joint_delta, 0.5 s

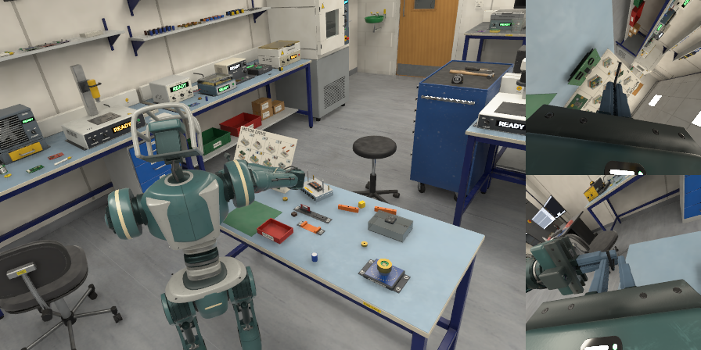R joints 40 58 -52 103 117 -28 144, 524 -147 954, 47 82 -31, 76 -56 -32, 18. L joints 53 14 -75 99 0 -50 -12, 536 -118 946, 76 -55 -34, 45 8 89, 3. Torso joints 388. Base. Camera -1157 7 1883, 84 -22 -50, -32 -94 -12

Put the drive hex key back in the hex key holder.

R457554548529557482460514 L500500500500500500500497 B500500500
